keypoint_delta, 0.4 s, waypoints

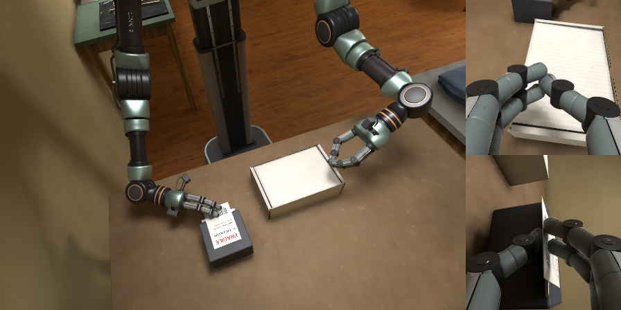R -123 689 293, 96 11 -28, 6 -98 -16, 0, tips 0 -4 145, 12 8 146, -12 10 146. L 215 608 391, -78 53 -34, -40 0 92, 0, tips 0 4 145, 12 -5 146, -12 -5 146. Base. Camera 763, -9 81 57, 99 10 0

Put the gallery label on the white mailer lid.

R500483497497513505499514501t500510495i500491496m500493497 L500500500t500498499i500501500m500502499 B500500500
